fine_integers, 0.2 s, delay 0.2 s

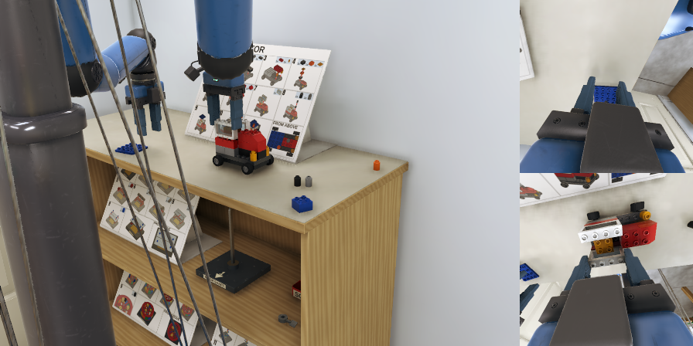R 425 149 114, 0 0 -100, 2 -100 0, 63. L 365 381 71, 0 0 -100, -100 -7 0, 40. Base. Camera -445 -738 458, 69 62 -36, 66 -75 -3
42460,14859,11404,31413,339,-29,6265,36461,38080,7127,22927,-21425,6,4035,0,0,0

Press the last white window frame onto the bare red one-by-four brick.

42471,14881,11065,31413,343,-30,5277,36480,38089,7114,22925,-21424,5,4035,9,4,0
